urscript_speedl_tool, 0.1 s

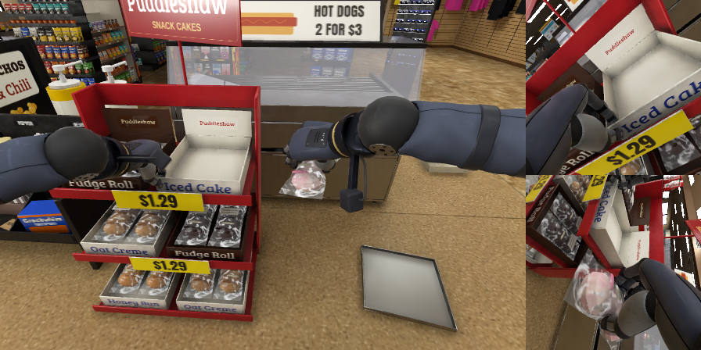R 96 287 459, 20 76 61, -93 -5 37, 33, tips 16 22 124, 21 69 125, 4 70 126, -13 65 121, -27 66 109. L -224 327 467, 2 95 31, -7 31 -95, 0, tips 15 -39 124, 16 -54 125, 6 -44 67, -10 -41 59, -22 -40 53. Camera 752, 0 56 83, 100 0 0

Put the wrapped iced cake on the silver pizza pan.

speedl(in_tool([-0.009, -0.207, 0.096, 0.20, -0.02, 0.27]), a=5) # right
rq_move(177) # right
set_thumb([0.000, 0.000, 0.000]) # right
set_index([0.000, 0.000, 0.000]) # right
set_middle([0.000, 0.000, 0.000]) # right
set_ring([0.000, 0.000, 0.000]) # right
set_little([0.000, 0.000, 0.000]) # right
speedl(in_tool([0.000, 0.000, 0.000, 0.00, 0.00, 0.00]), a=5) # left
rq_move(255) # left
set_thumb([0.000, 0.000, 0.000]) # left
set_index([0.000, 0.000, 0.000]) # left
set_middle([0.000, 0.000, 0.000]) # left
set_ring([0.000, 0.000, 0.000]) # left
set_little([0.000, 0.000, 0.000]) # left
